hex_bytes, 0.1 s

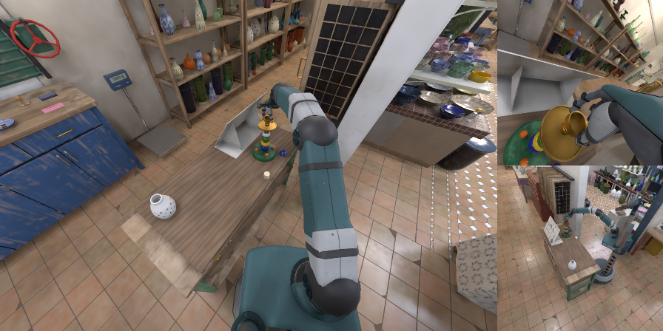R 105 553 767, 0 100 0, -9 0 100, 13, tips -4 27 124, 33 65 125, 6 44 70. Base. Head 7 52. Camera 847, 0 79 62, 100 0 0

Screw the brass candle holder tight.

800800800800800800FD48237F67FE7EE803801800800800800800800800800
